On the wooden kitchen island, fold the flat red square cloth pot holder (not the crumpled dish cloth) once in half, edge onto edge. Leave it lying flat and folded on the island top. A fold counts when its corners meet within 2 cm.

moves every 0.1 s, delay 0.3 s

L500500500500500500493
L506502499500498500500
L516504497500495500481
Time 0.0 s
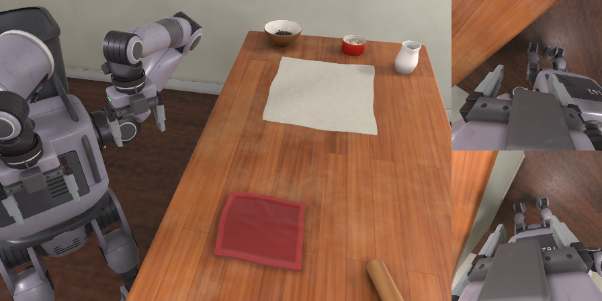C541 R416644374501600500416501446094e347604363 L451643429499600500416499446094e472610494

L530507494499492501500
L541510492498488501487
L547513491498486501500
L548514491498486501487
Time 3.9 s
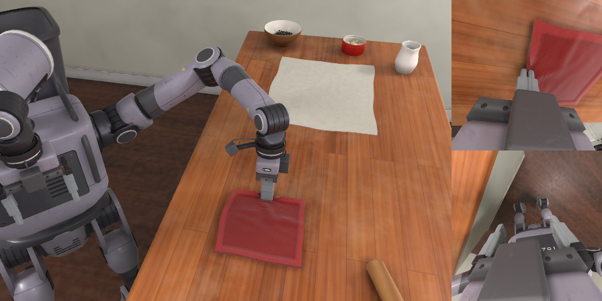C541 R416644375501600500416501446094e347604363 L525681415499599487481487403002e492630485

L501504501
L501498500
L500491497
L498486490
L496484483
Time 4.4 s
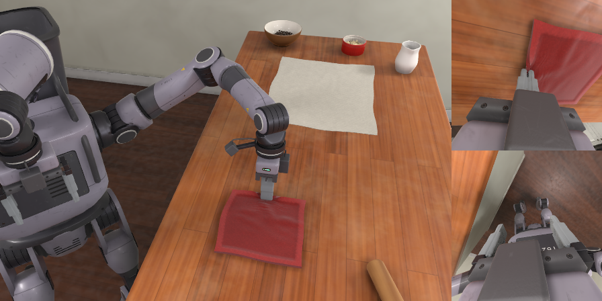C541 R416644374501600500416501446094e347604363 L525681415498599487481487403002e492630485

L495487477
L494491471
L493495466
L493497463500500501500
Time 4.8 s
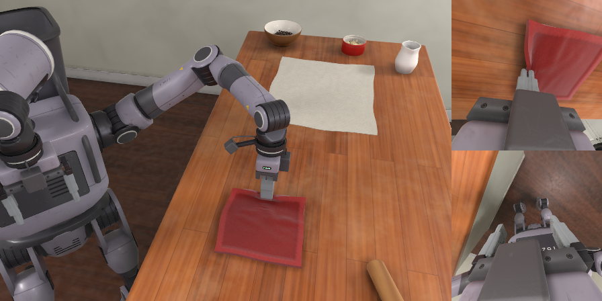C541 R416644375501600500416501446094e347604363 L524675410498599488481488403002e490625478

L492499462
L492501463
L493502465
L493504468e499507471
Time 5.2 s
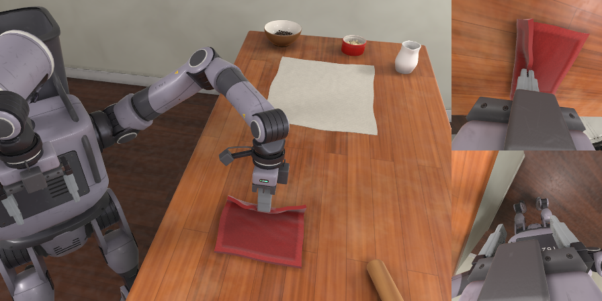C541 R416644375501600500416501446094e347604363 L522673395497599489481488402002e489622463

L494506472e501510476
L496507478
L497506483
L497505487
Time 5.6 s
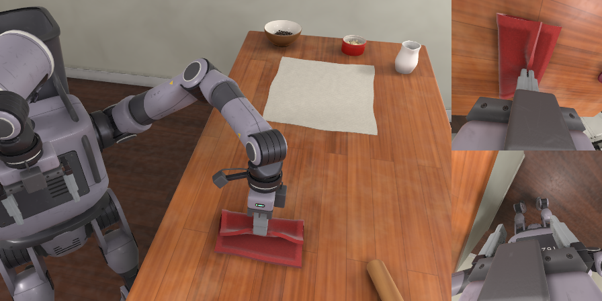C541 R416644374501600500416501446094e347604363 L518675380497599489481488402002e488624450

L498504492
L499503495500501500500
hold
hold
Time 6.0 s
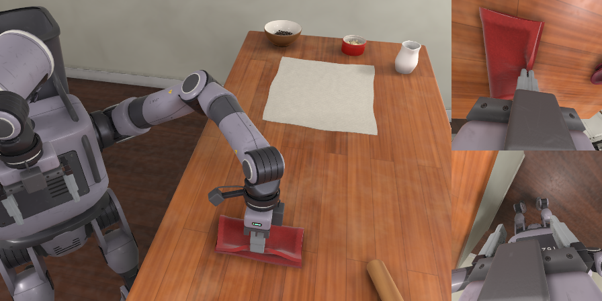C541 R416644374501600500416501446094e347604363 L517677373497599489481488402002e487625444

hold
hold
L500500500500500500524
hold
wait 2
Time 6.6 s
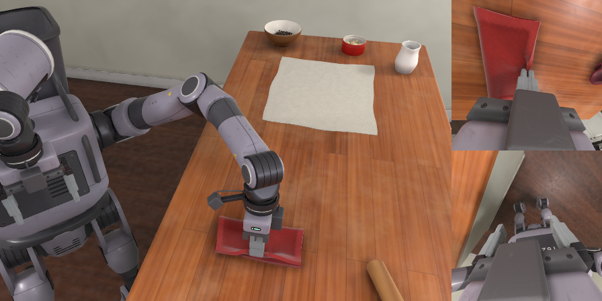C541 R416644374501600500416501446094e347604363 L517677372497599489481488403002e487626443

hold
hold
L500498500
L500493500
L500484499500500500519e500503498
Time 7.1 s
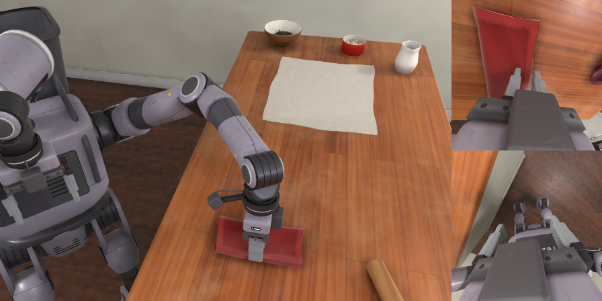C541 R416644374501600500416501446094e347604363 L517677372497599489481488403026e487626443

L499475497e502507495
L498467500500499500540e502506494
L495460504500499500540e500503496
L491458509500500500527e499499499
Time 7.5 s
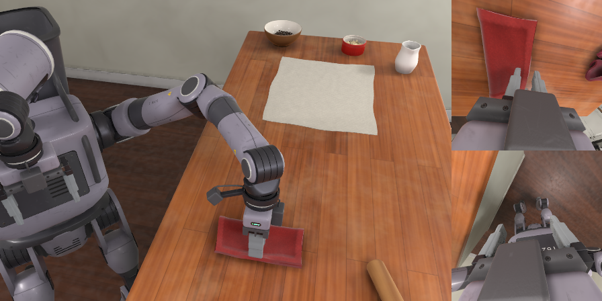C541 R416644374501600500416501446094e347604363 L517671372497599489480488403038e487627442

L488461513e497491504
L488468513
L491479510
L495490505
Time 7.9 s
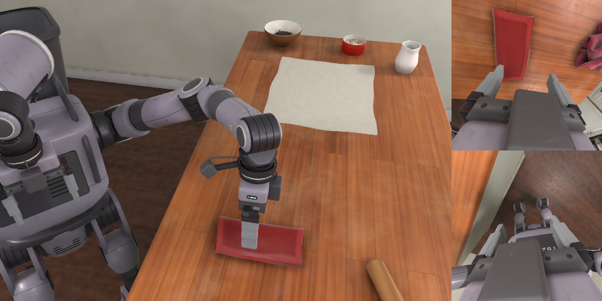C541 R416644374501600500416501446094e347604363 L513653375497599488481488403093e487626442

L498497502
hold
hold
hold
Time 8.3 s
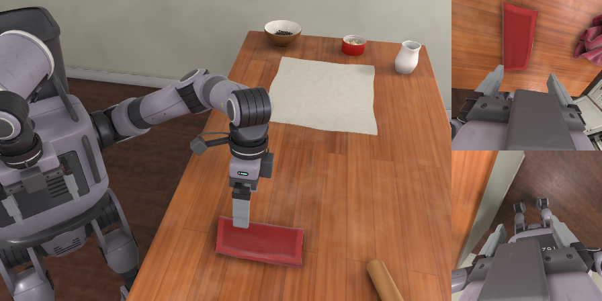C541 R416644374501600500416501446094e347604363 L511647378497599489481488403093e486623444

hold
hold
hold
hold
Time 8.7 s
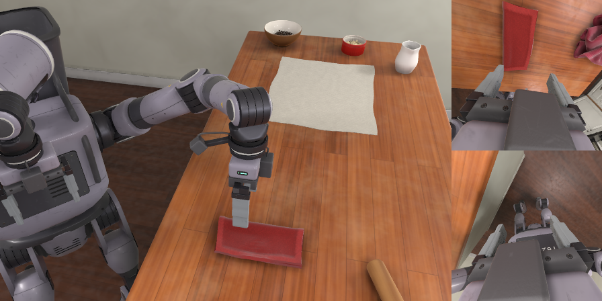C541 R416644374501600500416501446094e347604363 L511647378497599489481488403093e486623444

hold
hold
hold
hold
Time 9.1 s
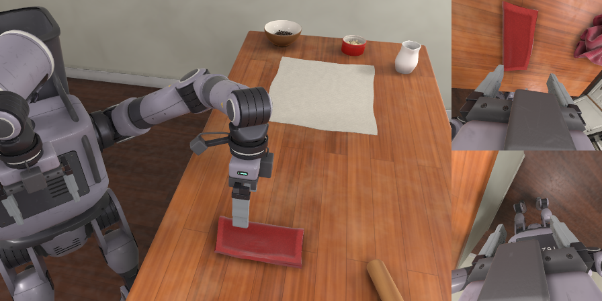C541 R416644374501600500416501446094e347604363 L511647378497599489481488403093e486623444

done
